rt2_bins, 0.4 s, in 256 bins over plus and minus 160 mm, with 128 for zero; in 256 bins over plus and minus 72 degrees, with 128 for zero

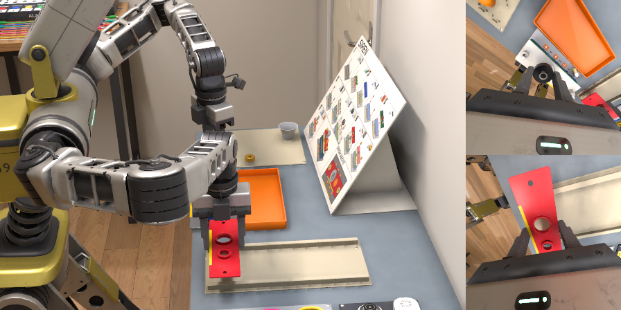R 355 -171 60, 0 0 -100, 100 -6 0, 57. L 359 112 120, 0 1 -100, 44 -90 0, 39. Base. Camera 306 -1413 912, 5 88 -47, 100 -8 -5

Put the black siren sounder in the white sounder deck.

0 128 128 128 128 128 128 139 121 116 123 128 128 129 179 128 128 128
